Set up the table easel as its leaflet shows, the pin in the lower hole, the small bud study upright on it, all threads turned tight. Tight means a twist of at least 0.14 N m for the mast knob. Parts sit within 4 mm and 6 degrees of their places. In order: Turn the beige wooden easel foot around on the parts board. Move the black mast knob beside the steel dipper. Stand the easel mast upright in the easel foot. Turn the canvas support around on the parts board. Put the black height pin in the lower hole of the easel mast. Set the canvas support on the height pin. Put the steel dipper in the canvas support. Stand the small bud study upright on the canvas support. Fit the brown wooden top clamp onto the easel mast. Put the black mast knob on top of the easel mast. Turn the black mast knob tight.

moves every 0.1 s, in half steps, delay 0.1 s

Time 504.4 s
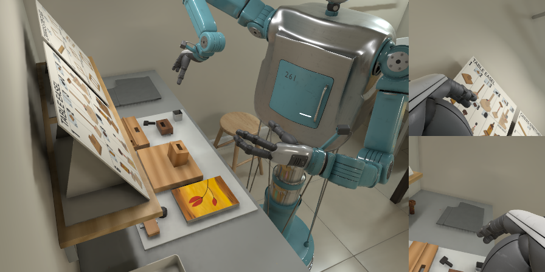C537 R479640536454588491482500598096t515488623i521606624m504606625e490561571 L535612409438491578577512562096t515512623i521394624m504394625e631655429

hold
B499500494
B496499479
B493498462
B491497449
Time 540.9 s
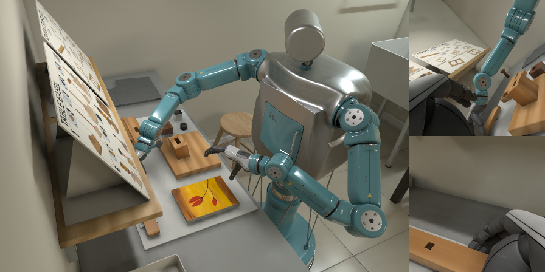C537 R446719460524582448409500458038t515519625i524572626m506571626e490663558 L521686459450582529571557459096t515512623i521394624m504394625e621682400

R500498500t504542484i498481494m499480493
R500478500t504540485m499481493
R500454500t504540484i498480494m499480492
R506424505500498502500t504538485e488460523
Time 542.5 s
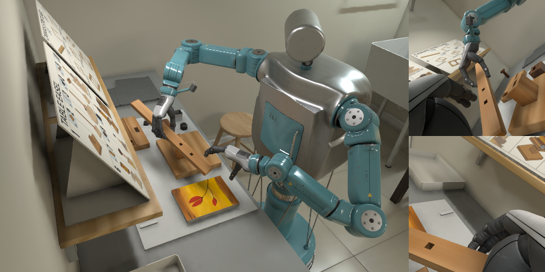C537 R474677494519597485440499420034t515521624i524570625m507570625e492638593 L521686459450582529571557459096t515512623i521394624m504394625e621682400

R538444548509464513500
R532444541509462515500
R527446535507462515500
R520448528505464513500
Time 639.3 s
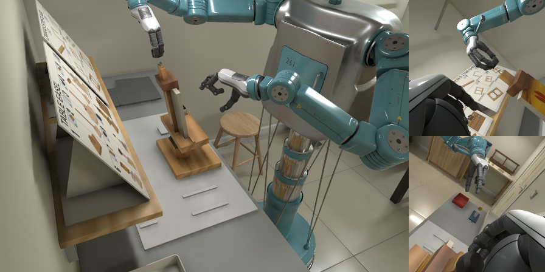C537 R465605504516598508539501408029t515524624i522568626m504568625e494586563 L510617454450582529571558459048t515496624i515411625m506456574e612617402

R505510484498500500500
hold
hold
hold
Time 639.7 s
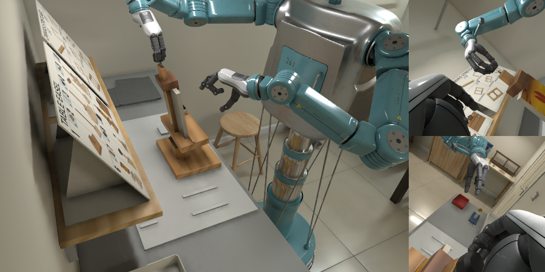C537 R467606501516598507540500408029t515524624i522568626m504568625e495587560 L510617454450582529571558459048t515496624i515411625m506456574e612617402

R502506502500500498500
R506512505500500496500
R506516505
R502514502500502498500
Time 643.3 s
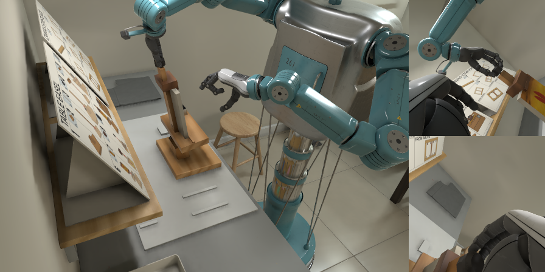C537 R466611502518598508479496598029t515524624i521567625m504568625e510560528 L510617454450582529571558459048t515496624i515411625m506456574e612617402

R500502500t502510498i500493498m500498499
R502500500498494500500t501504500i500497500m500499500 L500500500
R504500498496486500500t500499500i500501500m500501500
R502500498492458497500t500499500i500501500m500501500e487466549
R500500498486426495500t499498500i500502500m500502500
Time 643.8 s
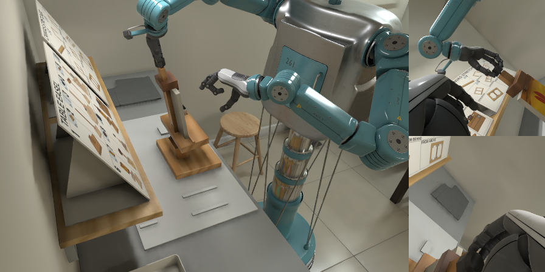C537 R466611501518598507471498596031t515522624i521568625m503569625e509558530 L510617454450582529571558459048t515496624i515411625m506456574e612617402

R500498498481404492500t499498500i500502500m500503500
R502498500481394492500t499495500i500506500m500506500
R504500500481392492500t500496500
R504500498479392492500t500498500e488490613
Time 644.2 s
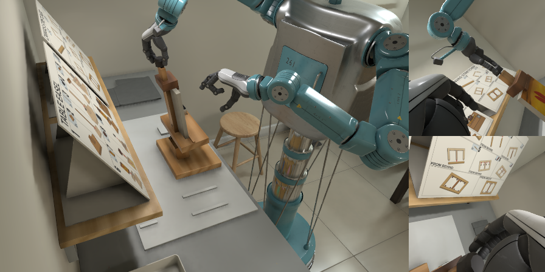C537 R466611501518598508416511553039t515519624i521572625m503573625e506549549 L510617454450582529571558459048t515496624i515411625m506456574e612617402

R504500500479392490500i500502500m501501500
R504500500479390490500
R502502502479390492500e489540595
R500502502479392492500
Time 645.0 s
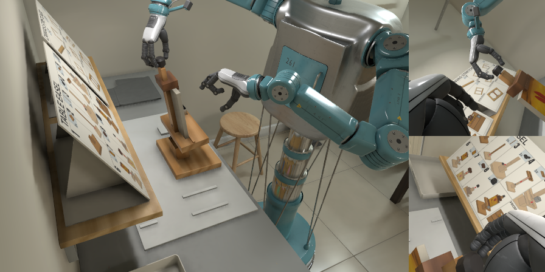C537 R467610501518598508453515413042t515518624i521575625m504576625e500562584 L510617454450582529571558459048t515496624i515411625m506456574e612617402

R498504504481394492500
R498500502481392492500
R500500500483410492500
R502502498490450497500
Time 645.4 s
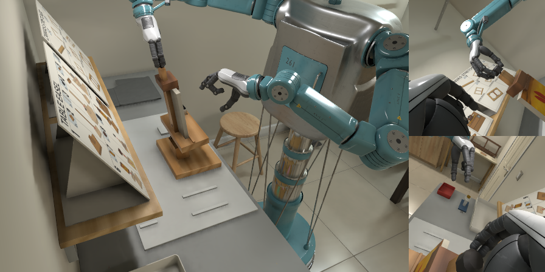C537 R467611502519598507527502404042t515518624i521575625m504576625e495574575 L510617454450582529571557459048t515496624i515411625m506456574e612617402

hold
hold
hold
R500500500502502500500t501506500i500495500m500495500
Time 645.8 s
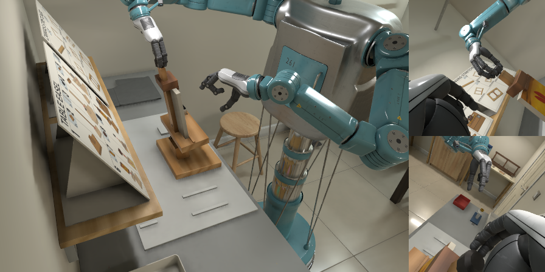C537 R467611502518598507539499408042t515518624i521575625m504576625e495576569 L510617454450582529571558459048t515496624i515411625m506456574e612617402

R500500500502504500500
R500500502500506500500i500495500m500495500e501490508
R500500502500506500500i500499500m500499500e501492508 Le500494496
R500500500502506500500t500507499i500496499m500498499
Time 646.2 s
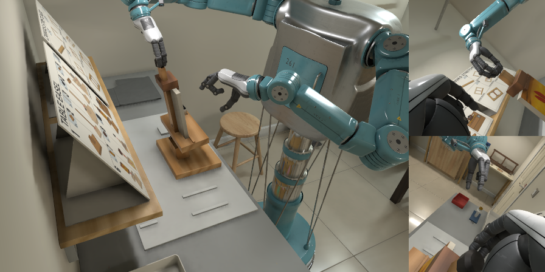C537 R467611502518598507537500407032t515523624i521570625m504571626e495575570 L510617454450582529571558459048t515496624i515411625m506456574e612617402

R500500500504514502500t501512497i499492498m500496498
R500500500510550505500t501515496i499490498m500495498
R500498500515588507500
R500498500517604508500t501514497m500494499e518464568
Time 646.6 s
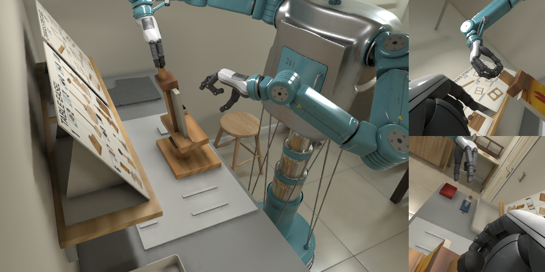C537 R467611502518598508512506401029t515526624i521569625m504570625e495574575 L510617454450582529571558459048t515496624i515411625m506456574e612616401

R500498498517604508500i500490498
R500498496517604508500
R500500496520606506500t501512497i500492498m500496499
R498500496520608506500t502510497i499494498m500497499e507448465
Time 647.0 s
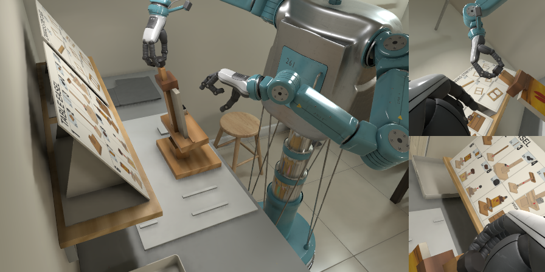C537 R467611502518598508440517422028t515525624i522568625m504569625e499566585 L510617454450582529571558459048t515496624i515411625m506456574e612616402

R498500498519608508500t502509498i499496499
R498498498519610508500t502508498m500498499
R496498498521610508500t501511498i500495499m500497499e507460402
R496500498521610508500t501513497i500493498
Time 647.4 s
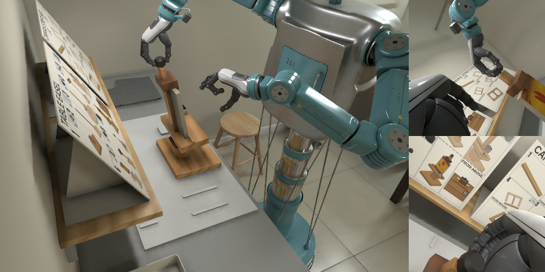C537 R467611501518598507402519491029t515525624i521569625m504569625e500556575 L510617454450582529571558459048t515496624i515411625m506456574e612616402

R498498500521610508500t501514497i499492498m500496499
R498498500519610508500t501513497e514504389
R498498500519608508500i499493499
R500498500518592506500
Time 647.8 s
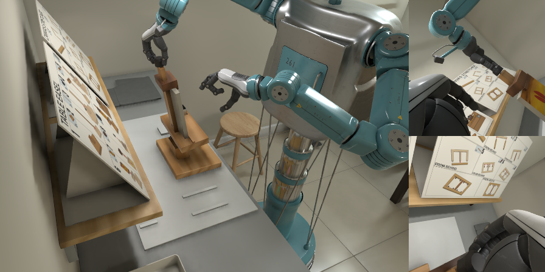C537 R466611502518598507425509566029t515525624i521568625m504569625e503553552 L510617454450582529571557459048t515496624i515411625m506456574e612616402

R500498500514572505500
R500500502512560503500t501511497i500494498m500497499e524518432
R502500502510554503500t501510498i500494499e533506423
R500498498506534503500t501509498i500495499
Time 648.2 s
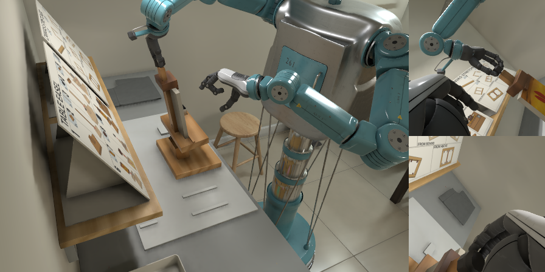C537 R466611502519598508469498595029t515525624i521568625m504569625e506559535 L510617454450582529571558459048t515496624i515411625m506456574e612616402

R498498498502512502500t501510498
hold
R500498502
Rt502509498
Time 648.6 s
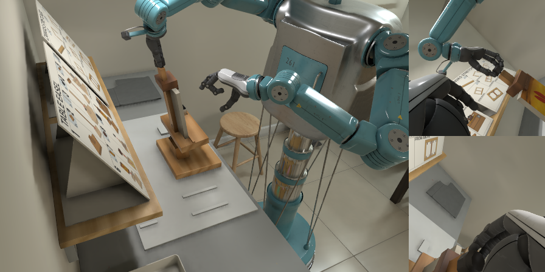C537 R466611502518598508479496598029t515525624i521569625m504570625e510560528 L510617454450582529571558459048t515496624i515411625m506456574e612616402

Rt501507499i500496499m501498500
R500498500498494500500t500503500i500498500m500499500
R500500502496486500500t500499500i500501500m500501500
R500500502492458495500e487470549
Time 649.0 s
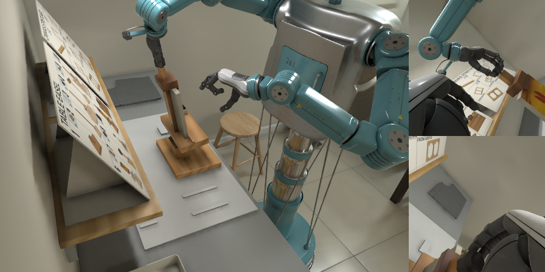C537 R466611501518598507476497597030t515524625i521569625m504570625e509559529 L510617454450582529571558459048t515496624i515411625m506456574e612616402

R500500498487426493500t500498500i500502500m500502500
R500498498480404494500t500498500i500503500m500503500
R502498498478396494500t499495500i500505500m500505500
R504500500479392492500m500503500
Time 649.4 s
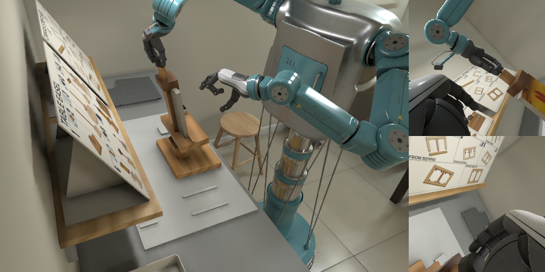C537 R466611501518598507428508569035t515522625i521572625m504572625e506551543 L510617454450582529571558459048t515496624i515411625m506456574e612616402

R504500500481390490500t500497500m500502500 L500500500
R502500500479390490500e488510611
R502500500479392492500
R504500500479392492500
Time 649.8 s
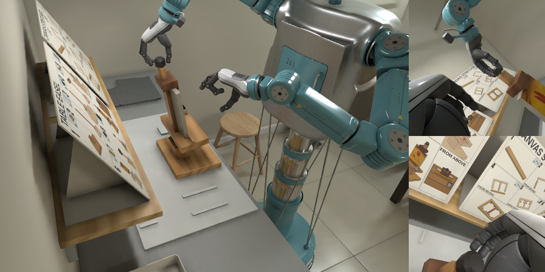C537 R467611501518598508402519495041t515519624i521575625m504575625e503549567 L510617454450582529571558459048t515496624i515411625m506456574e612616402

R504502502481392492500e489552577
R500502502481392490500
R498500502479394490500e481574530
R498502502479396492500
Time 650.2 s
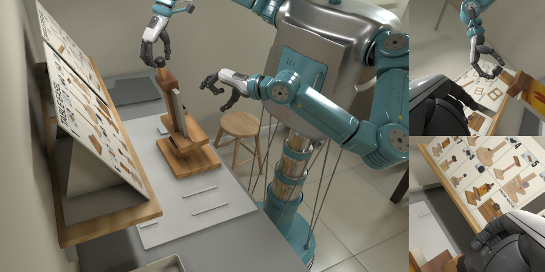C537 R467611501518598508437518424041t515518624i521575625m504575625e501559583 L510617454450582529571558459048t515496624i515411625m506456574e612616402

R500502504481396492500
R500502502481394492500
R500502502481390492500
R500502500482410494500
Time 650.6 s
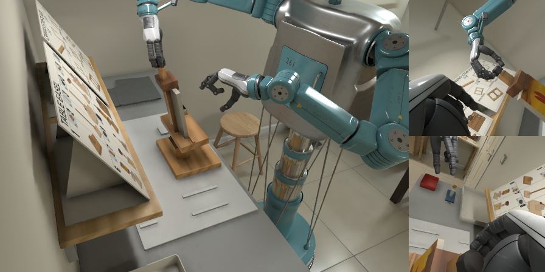C537 R467611502519598507508506401042t515518625i521575625m504575625e497571580 L510617454450582529571558459048t515496624i515411625m506456574e612616402

R502500498490452497500
hold
hold
R500500502
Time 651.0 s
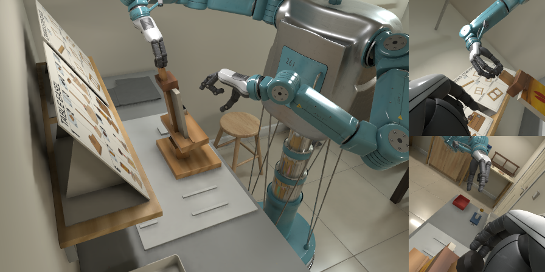C537 R467611502519598507539499408042t515518625i521575625m504575625e495575569 L510617454450582529571558459048t515496624i515411625m506456574e612616402

hold
Rt500503500i500498500m500498500
R498500500t500506500i500495500m500495500
R498500500500502500500
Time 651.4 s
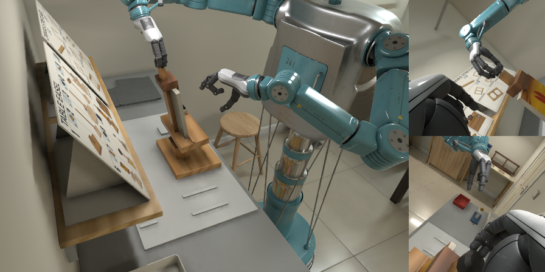C537 R467611502518598507539500408039t515520625i521574625m504574625e495575569 L510617454450582529571558459048t515496624i515411625m506456574e612616402

R498502498502504500500t500505500i500495500m500495500
R500502500502506500500t500504499i500498499m500499499
R500500500502508502500t500508498i499495499m500498499
R500500500502512502500t501511498i499494499
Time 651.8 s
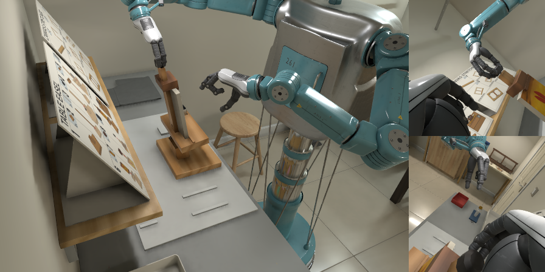C537 R467611502518598508536501407031t515524624i522570625m504570625e495575569 L510617454450582529571558459048t515496624i515411625m506456574e612616402

R500500500508546503500t501510498m500497499
R498500498516584505500t502510498i500492498m501496499e515476576
R500500498519602508500t502511497i500491498m501495499
R500500498519604508500t501513497
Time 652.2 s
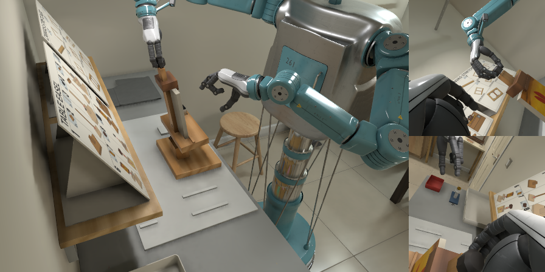C537 R467611502518598508495509401029t515526624i521569625m504570625e496572578 L510616454450582529571558459048t515496624i515411625m506456574e612616402

R500500496517604508500t501514497i499491498
R498500496517606508500t501513497i499492498m500496499e512452497
R498500498517608508500
R498500498519608508500t502511498i499494499e507446444
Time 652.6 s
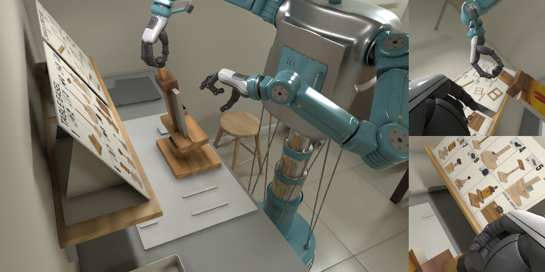C537 R467611501518598508427519434028t514525624i521569625m504569625e499564584 L510617454450582529571558459048t515496624i515411625m506456574e612616402

R496500498519610508500m500497500
R496500498521610508500t502510498i500495499
R496500500521610508500t502509498i500496499m500498500e508474394
R496500500519612508500t502508498i500497499m500499499
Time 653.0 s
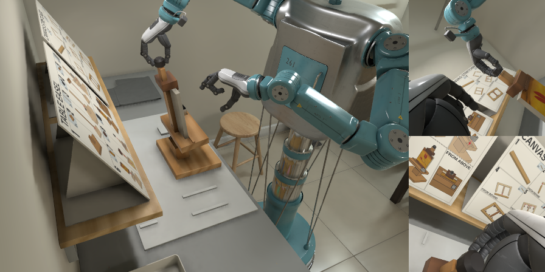C537 R467611501518598508402518508029t515524624i521568625m504569625e501554570 L510617454450582529571558459048t515496624i515411625m506456574e612616402

R496500500519612508500t502506499i500498500
R498500500521610508500e517518385
R498500500518594506500t502508499m500499500
R500500500514572503500t502509498i499497499
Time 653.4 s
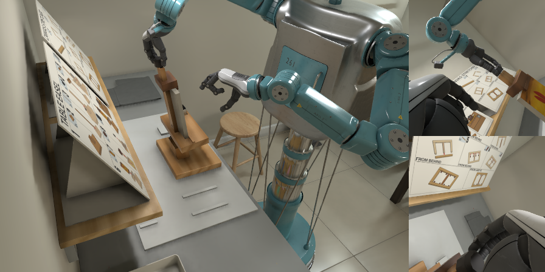C537 R466611501517598508437505578030t515524624i522569626m504569625e503554547 L510617454450582529571558459048t515496624i515411625m506456574e612616402

R500502502512560501500i499496499m500497500e522524432
R500504502510556503500t502507499e531514427
R500500498506538503500t502507499e529508442
R500498498502516502500m500498499
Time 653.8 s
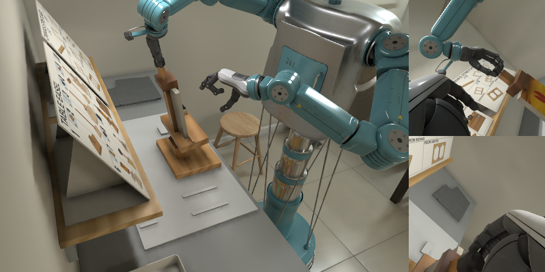C537 R466611502518598508476497597029t515525624i521569625m504569625e508559531 L510617454450582529571558459048t515496624i515411625m506456574e612616402

hold
Rt502506499i500497499
Rt502505499i500498500m500499500
hold
R500500500500496498500t501502500i500499500m500499500
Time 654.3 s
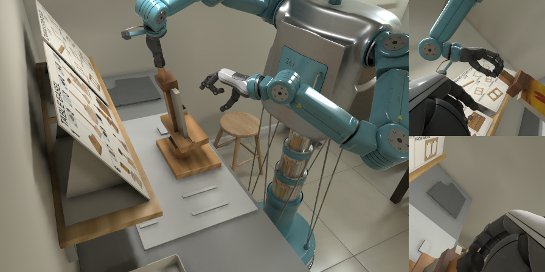C537 R466611502518598507479497598030t515524625i521569625m504569625e510559528 L510617454450582529571558459048t515496624i515411625m506456574e612616402

R500500500498490498500t500499500i500499500m500500499
R500502500492462497500i500501500m500501500e484472545
R500502498486428495500t499498500i500502500m500502500
R500498498480404494500t499498500i500503500m500503500
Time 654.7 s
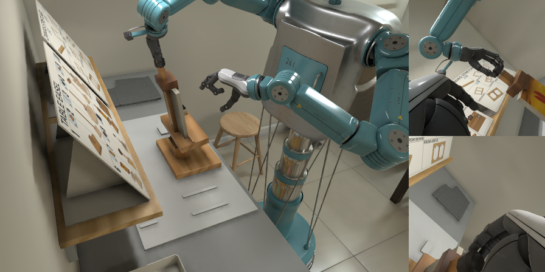C537 R466612501518598508467499594032t516523625i521570626m504570625e509557532 L510617454450582529571558459048t515496624i515411625m506456574e612616402

R502498500479394492500t499496500i500504500m500504500
R504498500479392492500t500495500i500504500m500504500
R504500498479392492500
R502500498479390492500t500498500
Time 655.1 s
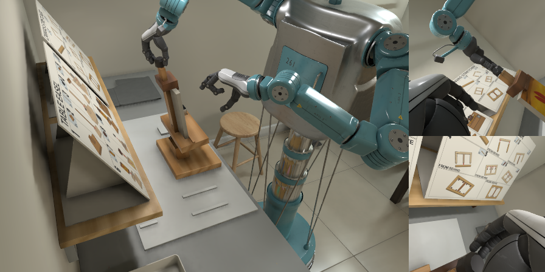C537 R466611501518598507412513546039t515520625i521574626m504574625e505547554 L510617454450582529571558459048t515496624i515411625m506456574e612616402

R502500500481390492500e488526607
R502500502481392492500t500501500
R502502502481392490500
R502502502479392490500
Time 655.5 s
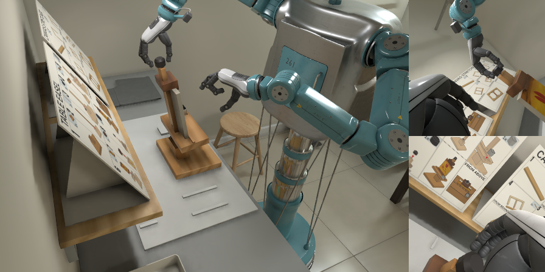C537 R467611501518598508408519467043t515518625i521575626m504575625e502552576 L510617454450582529571558459048t515496624i515411625m506456574e612616402

R500502502479394490500e483570535
R500502504481396492500e479574508
R498502504481396492500
R500502504481394492500
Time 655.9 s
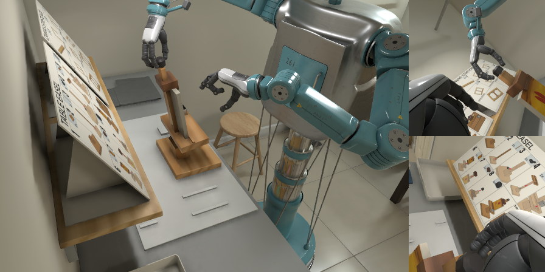C537 R467611501518598508459514410042t515518625i521575626m504575625e498566584 L510616454450582529571558459048t515496624i515411625m506456574e612616402

R500502500481392492500
R500502500482406494500
R502502498488446497500
R502500500
